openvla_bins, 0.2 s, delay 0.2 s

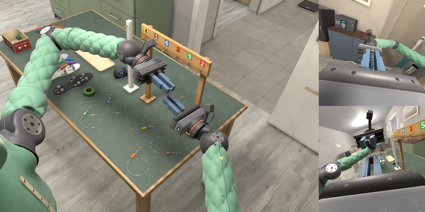R 29 -20 923, -66 -65 38, 72 -39 57, 10. L 31 -59 895, 66 63 -40, -72 40 -56, 14. Camera 1006, 5 -70 -71

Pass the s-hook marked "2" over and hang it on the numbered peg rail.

128 128 128 128 128 128 0 126 126 129 128 129 129 73
